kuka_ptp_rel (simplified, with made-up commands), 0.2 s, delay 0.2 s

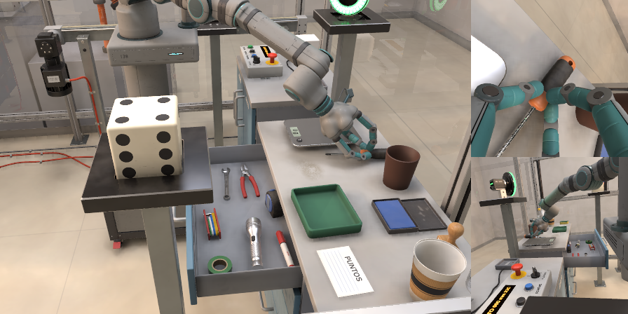R joints -44 84 5 21 42 33 4, 661 688 174, 21 71 -67, 94 5 35, 11, tips 0 -20 177, 4 3 169, -16 12 176. Camera 1642 194 836, -83 9 -55, 11 99 -1

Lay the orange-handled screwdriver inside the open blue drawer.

PTP_REL {A1 3.02, A2 -1.42, A3 1.42, A4 0.31, A5 3.04, A6 4.85, A7 -7.01}
GRIP(0.0)
SET_thumb({thumb_x 0.0, thumb_y 4.2, thumb_z -3.3})
SET_index({index_x -5.1, index_y -2.9, index_z -2.9})
SET_middle({middle_x 4.9, middle_y -3.0, middle_z -4.9})
